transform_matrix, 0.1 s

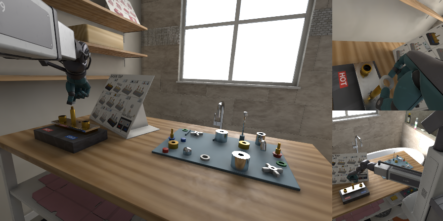R 508 504 144, -13 12 -98, 67 74 0, 7, tips 17 28 104, 18 66 105, 7 33 73, -8 29 66, -17 31 59. Base. Camera 172 -153 273, 83 52 -22, 54 -84 3
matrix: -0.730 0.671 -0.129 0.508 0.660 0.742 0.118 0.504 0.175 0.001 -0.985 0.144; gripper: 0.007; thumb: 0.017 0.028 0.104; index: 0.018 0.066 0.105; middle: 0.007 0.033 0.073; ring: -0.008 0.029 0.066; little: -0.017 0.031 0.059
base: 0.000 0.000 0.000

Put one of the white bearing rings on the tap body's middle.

matrix: -0.731 0.670 -0.130 0.509 0.660 0.742 0.118 0.503 0.176 0.001 -0.984 0.143; gripper: 0.003; thumb: 0.017 0.030 0.103; index: 0.018 0.063 0.104; middle: 0.007 0.034 0.077; ring: -0.008 0.029 0.068; little: -0.016 0.031 0.063
